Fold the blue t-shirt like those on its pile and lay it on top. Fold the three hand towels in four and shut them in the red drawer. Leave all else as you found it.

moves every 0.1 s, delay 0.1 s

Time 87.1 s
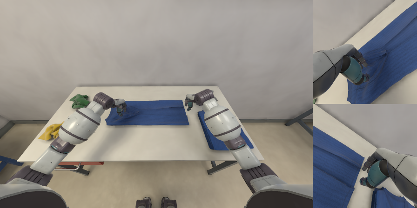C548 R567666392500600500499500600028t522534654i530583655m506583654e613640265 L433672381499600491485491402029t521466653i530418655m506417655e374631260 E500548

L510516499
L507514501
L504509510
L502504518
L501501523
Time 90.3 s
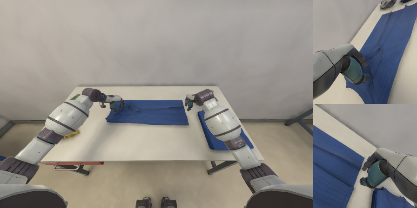C548 R567666392500600500499500600028t522534654i530583655m506583654e613640265 L422668388498600499434498425028t521467653i530418655m506417654e364619265 E500548

L476499488499517499500
L475499488500517499500
L474500487500517499500
L472500487500517499500
L472500487499517500500
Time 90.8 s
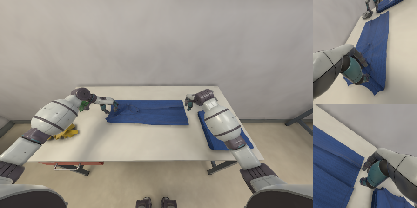C548 R567666392500600500499500600028t522534654i530583655m506583654e613640265 L409668381499600500414499449028t521467653i530418655m506417654e357613263 E500548

L471500487499517500500
L471500488499517500500
L475500490500514500500
L481500493500510500500
L490501496499505500500
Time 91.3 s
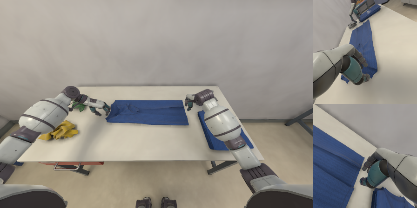C548 R567666392500600500499500600028t522534654i530583655m506583654e613640265 L395667374500600501403500477028t521467653i530418655m506417654e354608262 E500548

hold
hold
L500500500
L501500500
R501499498500497500500 L509498503
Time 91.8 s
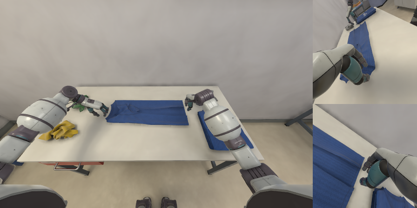C548 R567666392500600500499500600028t522534654i530583655m506583654e613640265 L392668373500600500402500481028t521467653i530418655m506417654e353608262 E500548

R502499496500493500500 L521496506500501500500
R504499494500490500500 L534494510
R504499492500487501500 L543493513500501500500
R504498491501485501500 L548494515500502499500
R504498492501485501500 L547493515
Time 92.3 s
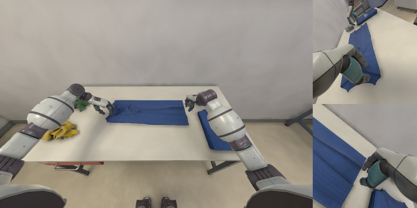C548 R568666390501600500485500599028t522534654i530583655m506583654e619637263 L406666377500600500402500483028t521467653i530418655m506417654e358611268 E500548

R503499492500485501500 L547495514500501499500
R502499493500485501500 L547495514500502499500e519507522
R502499493500485501500 L548496514
R502499493500485501500 L547496514501501500500
R501499493500485501500 L547497514501501499500
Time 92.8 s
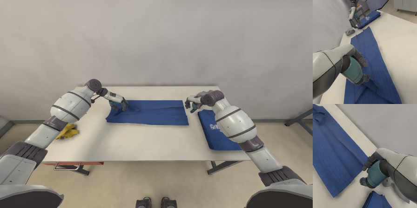C548 R569665385500600501457499591028t522534654i530583655m506583654e628631260 L431663385501600499401501486028t521467653i530418655m506417654e369615280 E500548

R501500493500485501500 L547497513501502499500
R501500493500485501500 L547498513
R501499494500485501500 L547498513500501499500
R500500494500485501500 L547499513500502499500
R500500494500486501500 L547500513
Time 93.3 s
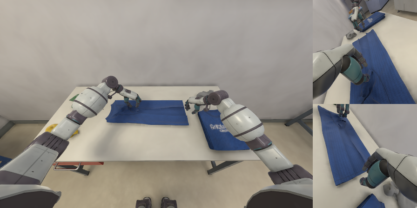C548 R569665382500600502434498575028t522534654i530583655m506583654e634626261 L457661392502600500401502488028t521467653i530418655m506417654e384619293 E500548

R500500495500487501500 L547500513501501500500
R500500495499487501500 L547500513501501500500
R499501495499488501500 L548500513501502500500
R499502495500489500500 L548502512
R498503495500489500500 L547503512500501499500
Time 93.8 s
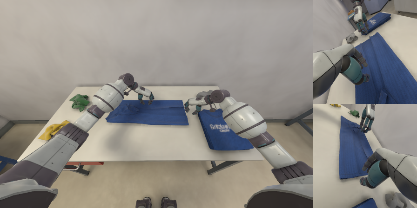C548 R569665378498600502417498556028t522534654i530583655m506583654e636623263 L483662399502600500400502492028t521467653i530418655m506417654e401621305 E500548

R497503495499489500500 L547503512500501499500
R495503496499489500500 L547503513501501500500
R495504496500489501500 L547505512501501500500
R495505495500489501500 L548507512501502500500
R495505496500489500500 L548507512
